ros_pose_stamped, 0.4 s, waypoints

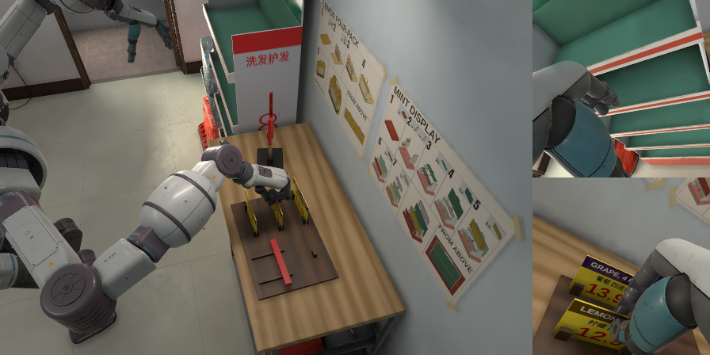R 685 -658 92, 12 -7 -99, 81 -57 14, 0, tips 22 48 151, 25 67 153, 9 54 89. L 657 -31 319, 0 0 -100, -100 0 0, 119, tips 21 14 152, 30 -130 154, 6 -130 154. Base. Camera 201 -1204 1005, 42 52 -74, 77 -64 0
right_pose: {position: {x: 0.6853, y: -0.6583, z: 0.0921}, orientation: {x: 0.885, y: 0.460, z: 0.037, w: 0.058}}
right_gripper: {position: 0.0000}
right_thumb: {thumb_x: 0.0222, thumb_y: 0.0480, thumb_z: 0.1512}
right_index: {index_x: 0.0253, index_y: 0.0672, index_z: 0.1527}
right_middle: {middle_x: 0.0087, middle_y: 0.0544, middle_z: 0.0894}
left_pose: {position: {x: 0.6572, y: -0.0307, z: 0.3186}, orientation: {x: 0.708, y: -0.707, z: 0.000, w: 0.001}}
left_gripper: {position: 0.1190}
left_thumb: {thumb_x: 0.0215, thumb_y: 0.0136, thumb_z: 0.1519}
left_index: {index_x: 0.0299, index_y: -0.1296, index_z: 0.1536}
left_middle: {middle_x: 0.0058, middle_y: -0.1302, middle_z: 0.1545}
base: {forward: 0.0000, left: 0.0000, turn_left: 0.000}

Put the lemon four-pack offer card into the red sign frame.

right_pose: {position: {x: 0.6853, y: -0.6583, z: 0.0986}, orientation: {x: 0.885, y: 0.460, z: 0.037, w: 0.058}}
right_gripper: {position: 0.0004}
right_thumb: {thumb_x: 0.0227, thumb_y: 0.0579, thumb_z: 0.1479}
right_index: {index_x: 0.0268, index_y: 0.0582, index_z: 0.1493}
right_middle: {middle_x: 0.0087, middle_y: 0.0543, middle_z: 0.0831}
left_pose: {position: {x: 0.6576, y: -0.0310, z: 0.3185}, orientation: {x: 0.708, y: -0.707, z: 0.000, w: 0.001}}
base: {forward: 0.0000, left: 0.0003, turn_left: 0.000}
